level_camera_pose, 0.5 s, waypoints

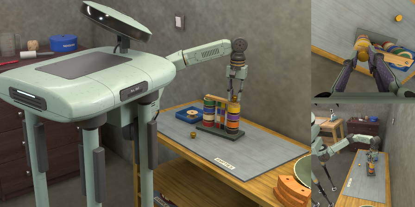R 357 658 1733, 0 100 0, -90 0 43, 25. Base. Camera 866, 0 37 93, 100 0 0
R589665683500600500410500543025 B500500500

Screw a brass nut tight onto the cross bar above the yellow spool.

R590665683500600500478500598040
